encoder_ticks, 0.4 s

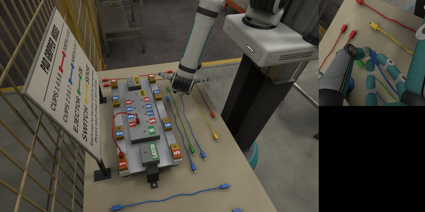R joints -28 52 110 -32 62 -13, 402 50 66, -28 -69 -67, 26 62 -74, 16, tips 0 -14 147, 112 -36 130, 12 12 147, -12 12 148, -111 -36 131. Torso joints 806. Base. Camera 678 719 668, -16 -67 -73, -97 23 1
1727,2643,3295,1683,2759,1903,16,0,-14,147,112,-36,130,12,12,147,-12,12,148,-111,-36,131,806,0,0,2048

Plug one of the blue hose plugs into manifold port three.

1727,2635,3300,1685,2757,1901,1,0,-14,146,112,-36,130,-3,10,142,3,10,142,-113,-37,129,806,0,0,2048
